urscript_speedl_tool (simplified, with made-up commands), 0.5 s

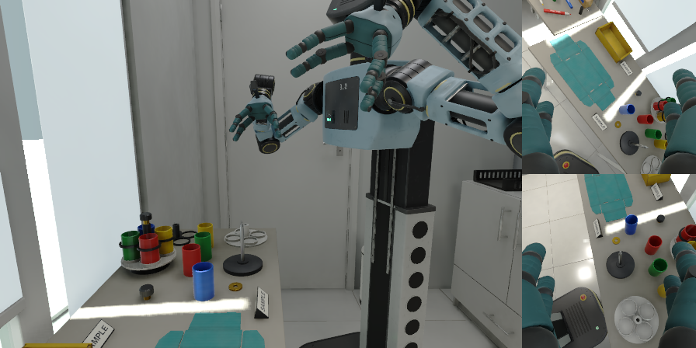R -16 44 902, -13 66 -74, -97 8 23, 112, tips 19 -66 131, 19 66 131, -19 66 131, -19 -66 131. L 102 -55 468, -70 65 -31, -67 -43 61, 112, tips 19 66 131, 19 -66 131, -19 -66 131, -19 66 131. Base. Camera 411, 0 19 98, 100 2 0

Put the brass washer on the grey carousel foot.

right: speedl(in_tool([-0.051, 0.167, -0.079, -0.26, 0.02, 0.23]), a=5)
right: rq_move(0)
right: set_thumb([0.000, 0.000, 0.000])
right: set_index([0.000, 0.000, 0.000])
right: set_middle([0.000, 0.000, 0.000])
right: set_ring([0.000, 0.000, 0.000])
left: speedl(in_tool([0.000, 0.000, 0.000, 0.00, 0.00, 0.00]), a=5)
left: rq_move(71)
left: set_thumb([0.000, -0.041, 0.001])
left: set_index([0.000, 0.039, 0.001])
left: set_middle([0.000, 0.039, 0.001])
left: set_ring([0.000, -0.039, 0.001])
set_base([0.000, 0.000, 0.000])
